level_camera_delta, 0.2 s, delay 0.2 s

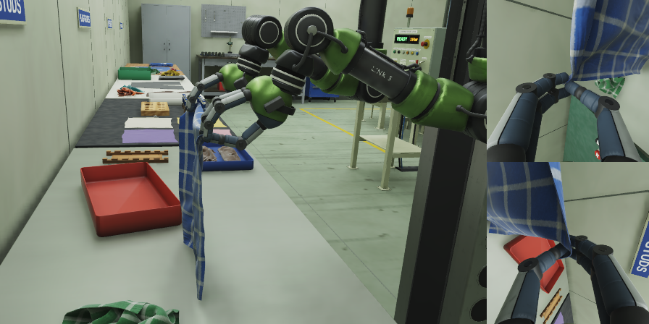R -110 165 983, -84 51 -21, -50 -86 -10, 0, tips 0 -7 146, 12 2 146, -12 3 148. L -51 165 709, -85 51 -12, 50 86 11, 0, tips 0 4 142, 12 -7 145, -12 -1 143. Base. Camera 1316, 1 29 96, 100 -4 0

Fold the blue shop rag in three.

R524522505501500494500t500523487i500483491m500480489 L524522505501501495500t500487493i500514494m500509495 B500500500
